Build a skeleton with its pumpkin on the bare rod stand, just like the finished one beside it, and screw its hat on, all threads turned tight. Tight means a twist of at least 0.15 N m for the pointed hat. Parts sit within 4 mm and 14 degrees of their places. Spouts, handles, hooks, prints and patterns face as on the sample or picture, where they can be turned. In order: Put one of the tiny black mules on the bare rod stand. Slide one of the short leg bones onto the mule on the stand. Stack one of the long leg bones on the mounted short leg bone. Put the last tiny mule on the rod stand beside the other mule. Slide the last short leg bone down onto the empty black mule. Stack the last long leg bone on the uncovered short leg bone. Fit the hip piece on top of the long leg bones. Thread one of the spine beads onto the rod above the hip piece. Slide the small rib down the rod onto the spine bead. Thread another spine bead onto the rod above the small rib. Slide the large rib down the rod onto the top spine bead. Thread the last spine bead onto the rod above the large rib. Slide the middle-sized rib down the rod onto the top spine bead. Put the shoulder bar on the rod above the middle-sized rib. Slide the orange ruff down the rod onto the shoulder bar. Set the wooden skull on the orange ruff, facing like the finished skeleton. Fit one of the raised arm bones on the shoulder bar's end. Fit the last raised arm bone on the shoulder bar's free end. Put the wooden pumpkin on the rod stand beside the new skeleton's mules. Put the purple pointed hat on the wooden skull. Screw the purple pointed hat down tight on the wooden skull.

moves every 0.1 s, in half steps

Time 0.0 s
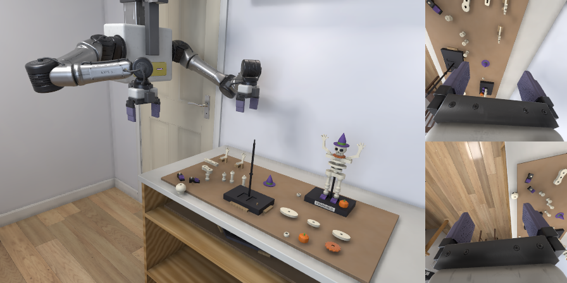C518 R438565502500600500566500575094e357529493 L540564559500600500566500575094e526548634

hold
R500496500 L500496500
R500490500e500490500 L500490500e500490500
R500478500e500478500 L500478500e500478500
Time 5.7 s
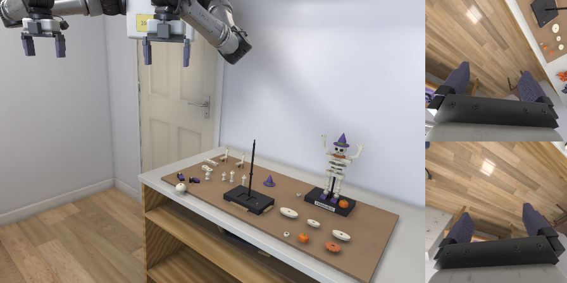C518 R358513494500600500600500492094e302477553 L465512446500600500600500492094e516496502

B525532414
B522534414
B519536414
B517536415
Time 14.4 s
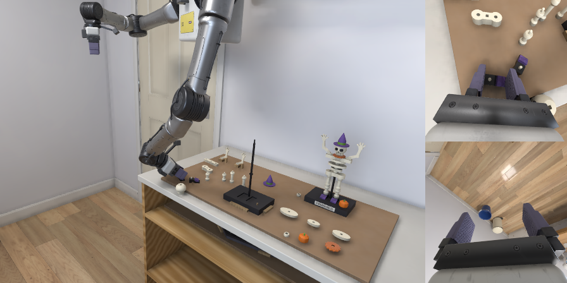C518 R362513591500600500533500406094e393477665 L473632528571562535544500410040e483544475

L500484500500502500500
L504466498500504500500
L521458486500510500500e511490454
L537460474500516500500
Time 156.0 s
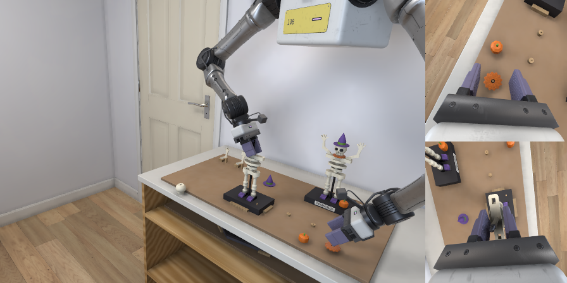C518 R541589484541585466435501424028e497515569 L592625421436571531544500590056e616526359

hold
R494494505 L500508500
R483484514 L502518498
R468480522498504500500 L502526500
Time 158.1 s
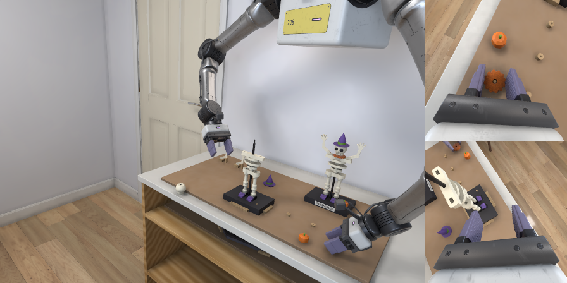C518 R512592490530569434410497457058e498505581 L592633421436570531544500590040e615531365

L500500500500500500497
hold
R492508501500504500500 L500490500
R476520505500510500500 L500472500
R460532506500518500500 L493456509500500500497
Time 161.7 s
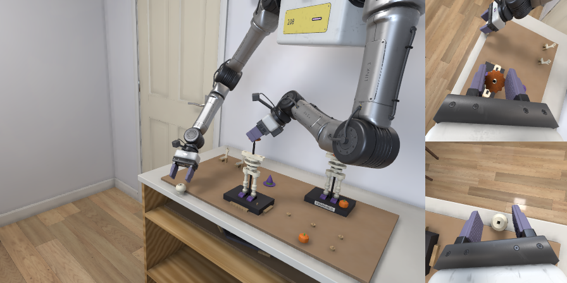C518 R472623497475571434407500536058e518529569 L537573486436570531543500590038e584545392

L502512500
L500512500
L500512500
L500510500
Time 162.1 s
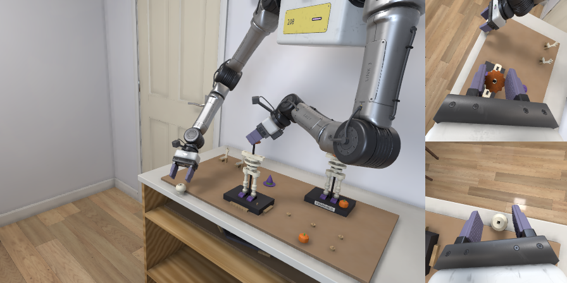C518 R472623497475571434407500536058e518529569 L537575486436570531543500590038e584545392

L500510500
L500508498
hold
L500500500
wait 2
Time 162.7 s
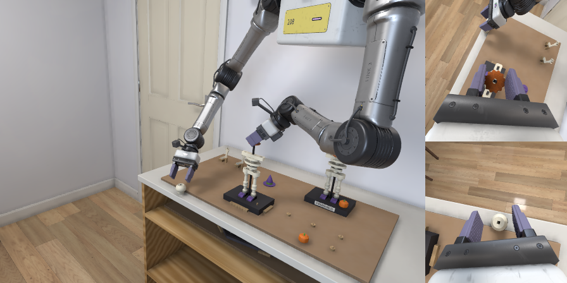C518 R472623497475571434407500536058e518529569 L537576486436570531543500590038e584545392

L500512500
L500528500
L500536500
L500538500
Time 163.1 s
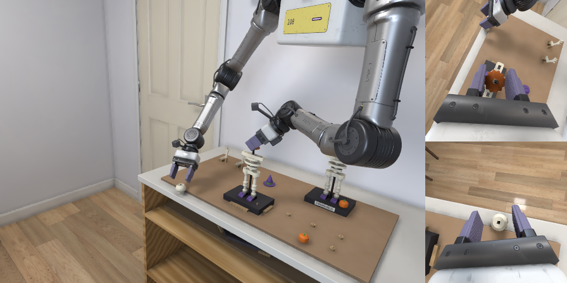C518 R472623497475571434407500536058e518529569 L537580486436570531543500590038e585545392

L500530500
L502518500
L502508500
L500504500
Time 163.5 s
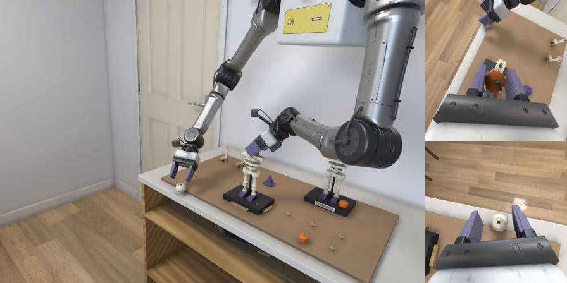C518 R472623497475571434407500536058e518529569 L537586486436570531543500590038e586545392

hold
hold
L500500500500500500513
hold
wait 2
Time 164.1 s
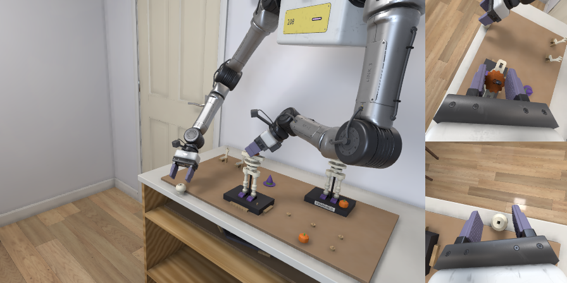C518 R472623497475571434407500536058e518529569 L537586486436570531543500590038e585545392

hold
hold
R500502500 L500498500
R500514500 L509490495
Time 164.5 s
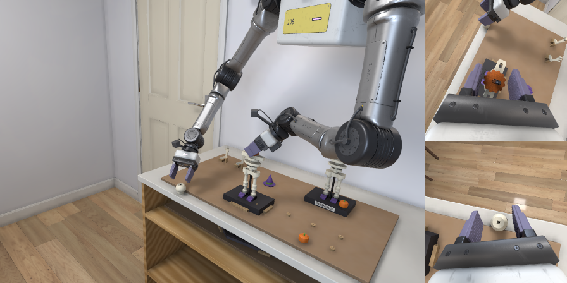C518 R472624497475571434407500536058e518529569 L537586486436570531543500590051e585545392

R500530500 L523482487
R502538498500502500500 L537482476
R500540498 L542486465
R500534500 L544504447
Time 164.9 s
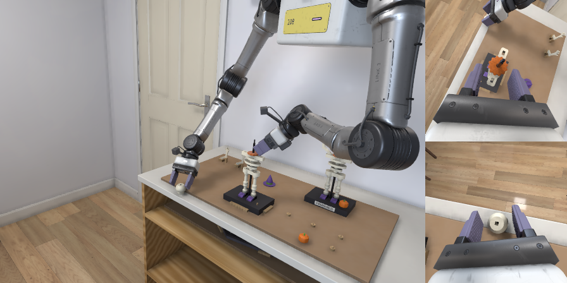C518 R472632497474571434407500537058e523535562 L545582480436570531543500590051e590544387

R502524500500500500460 L544526429500502500496
R500512500500500500460 L545542420
R498504500500500500460 L541552421500502500500
L540558423500502500500
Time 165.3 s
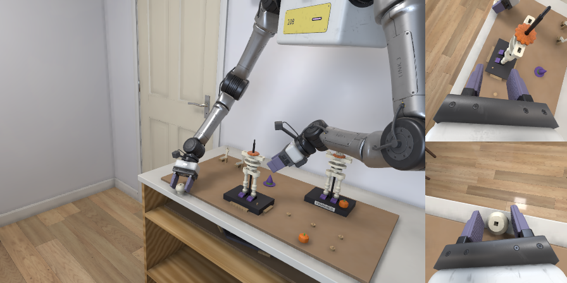C518 R472634497474571434407500537049e525538558 L555592463436570532545500589047e599537373

R500500500500500500460 L540562425500504498500
R500500500500500500460 L540566425
R500500500500500500490 L536568427500502500500
R500500500500500500490 L537568431500504500500
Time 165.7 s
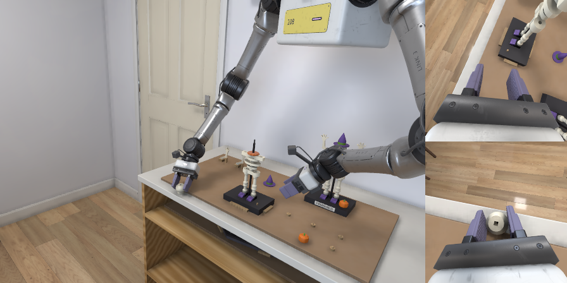C518 R472634497474571434407500537039e525538558 L563606447437570533547500588047e606531364

R500500500500500500490 L539570433e518486484
L537568435e513492490
L533566440500502500500
L527552455
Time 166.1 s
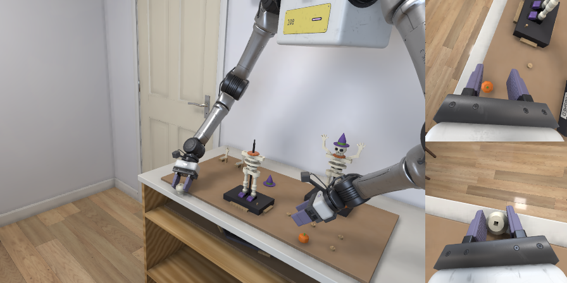C518 R472634497474571434407500537039e525538558 L571621433438570535549500587047e609529361

L519536470
L508518485
hold
hold
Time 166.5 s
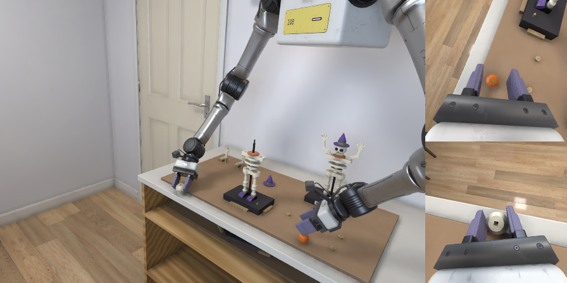C518 R472634497474571434407500537039e525538558 L573624430438570535548500587047e610530362

R498482500 L500500500
R500462498
R508442497500492502500
R523430493500482500500
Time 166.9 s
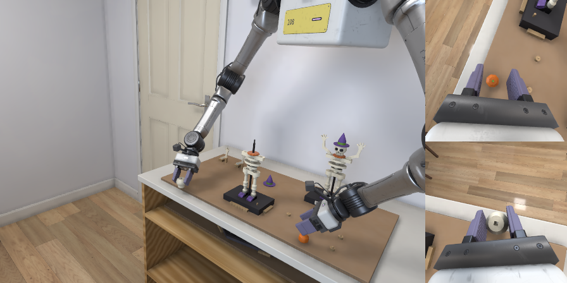C518 R474625496476571434406499533039e521533566 L573624430438570535548500587047e610530362

R539426492500472500500
R551428488500466500500
R557436486500462498500e443438533
R553442486500462498500e448444520
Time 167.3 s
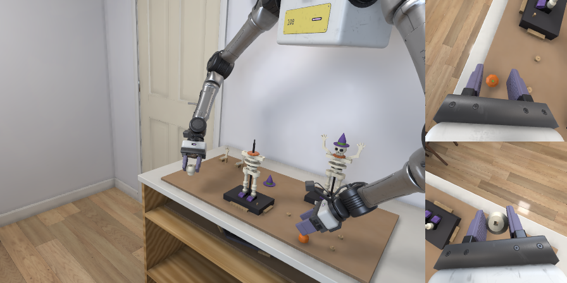C518 R483612495491571430401499512039e508518577 L573624430438570535548500587047e610530362

R551446486500462498500e455452513
R549450488500462500500e461458508
R547452489500462500500e466462504
R547454489500462498500e470464501
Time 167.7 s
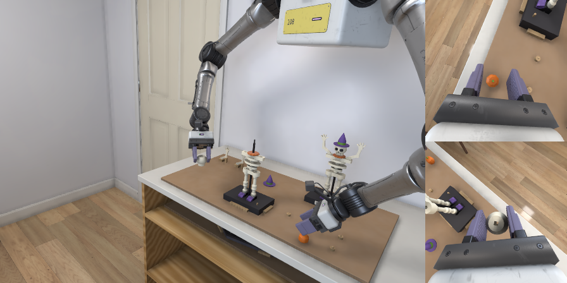C518 R494601492510571431401500485039e499508579 L573624430438570535548500588047e610529362

R547456491500462498500
R545458491500464500500
R545458491500464500500
R545458491500462500500
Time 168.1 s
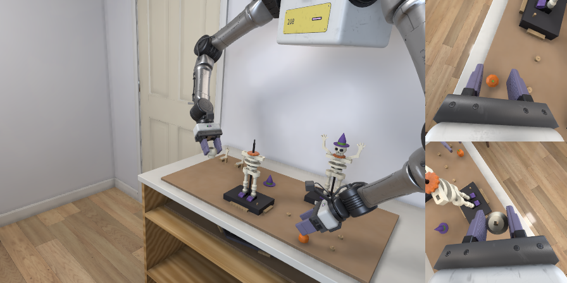C518 R505590490531571437411500455039e494502579 L573624430438570535548500587047e610529362

R547458491500462500500
R547458491502464500500
R549458490502464498500
R549456492500464498500
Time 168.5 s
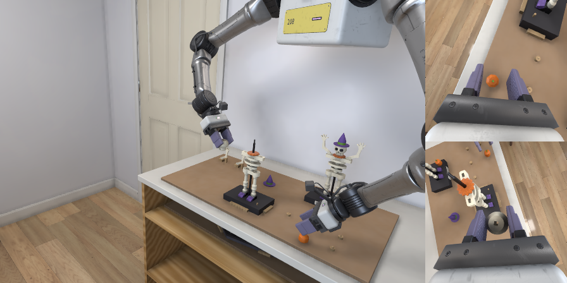C518 R516581489548572449426501432039e489498577 L573624430438570535548500587047e610529362

R551456492500464500500
R555456492500464500500e473486475
R561454489500462500500e472490469
R565454489500464500500e476496464
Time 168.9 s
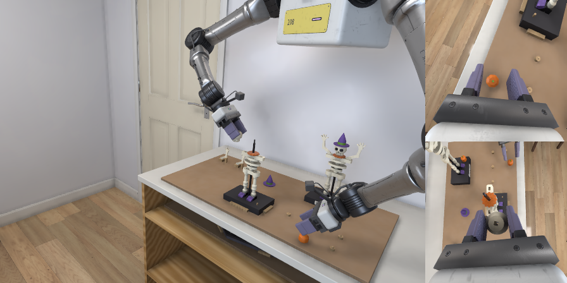C518 R527572487558572462445500417039e484495572 L573624430438570535548500587047e610530362

R569462486502468498500
R569472484502472498500
R555490486500480500500
R537504490500490500500
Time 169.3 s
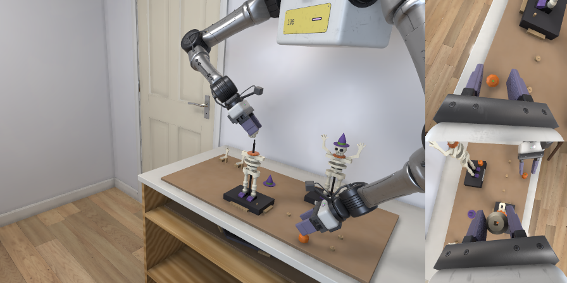C518 R541567484565572475463501407039e481498563 L573624430438570535548500588047e610530362

R519508494
hold
hold
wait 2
R500500502
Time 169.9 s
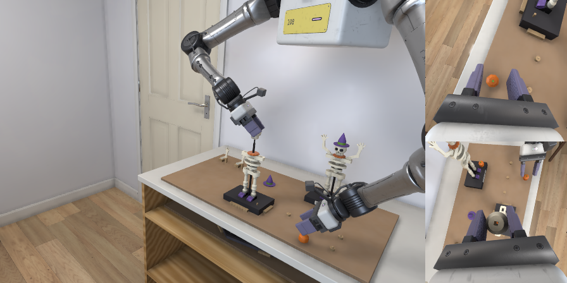C518 R543568483565572476464501407039e481500561 L573624430438570535548500587047e610530362

hold
R500502502
R500504500
R500508500
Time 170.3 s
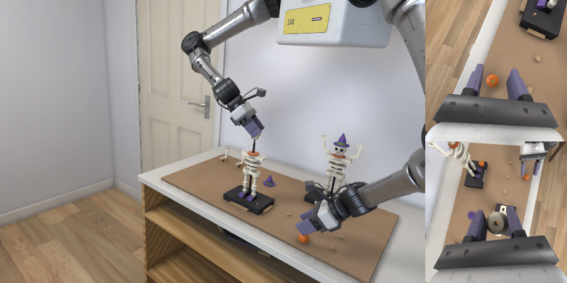C518 R543568484565572476464501407039e481500562 L573624430438570535548500587047e610530362

R500510500
R500512500
R500512500
R500512500
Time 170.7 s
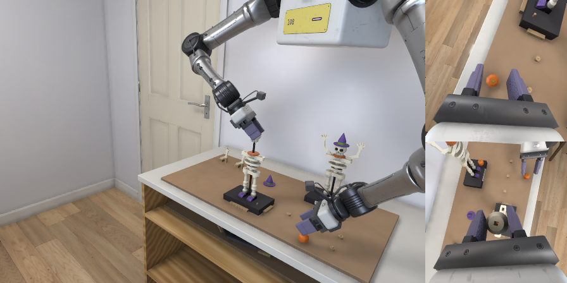C518 R543571484565572476464501407039e482501561 L573624430438570535548500588047e610530362

R500510500
R500510500
R500508500
R500506502
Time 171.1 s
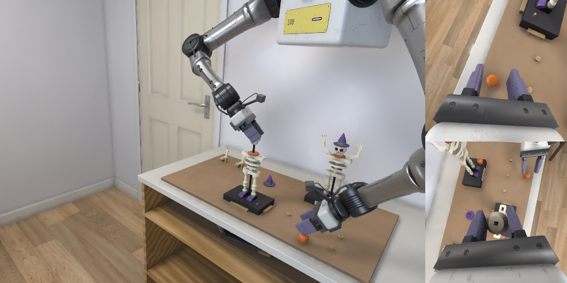C518 R543573483565572476464501407039e482502561 L573624430438570535548500588047e610530362

hold
hold
R500514502502500500500
R500526502
R500532500
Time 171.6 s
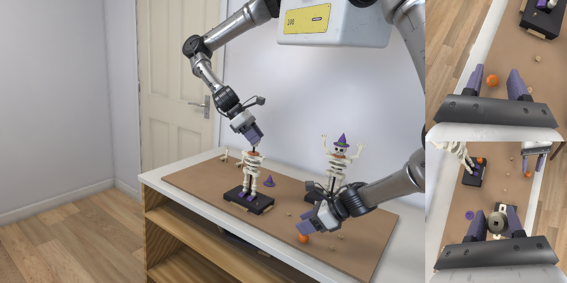C518 R543575484565572476464501407039e483503560 L573624430438570535548500588047e610530362

R500530500
R500522502
R500514502
hold
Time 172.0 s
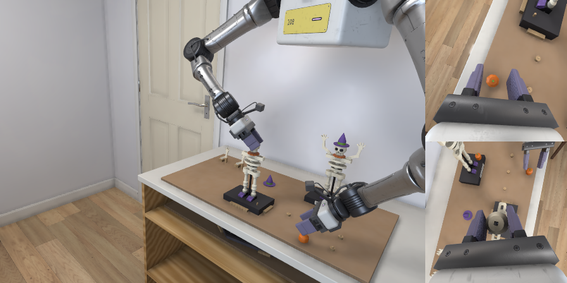C518 R543581484565572476464501407039e484506559 L573624430438570535548500588047e610530362

hold
hold
R500500500500500500512
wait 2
R500500502
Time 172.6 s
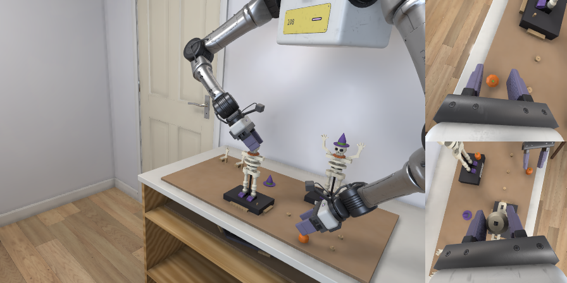C518 R543581483565572476464501407040e484506559 L573624430438570535548500587047e610530362

hold
hold
R492494503e492490499
R479482506
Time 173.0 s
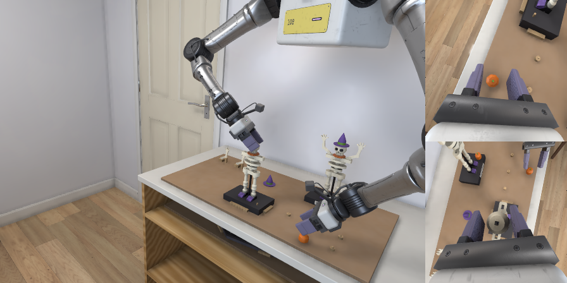C518 R543581484565572476464502407051e484505559 L573624430438570535548500587047e610530362

R468476520500500502500
R472478537503502506500
R481486561507506509500
R494496585510508513500
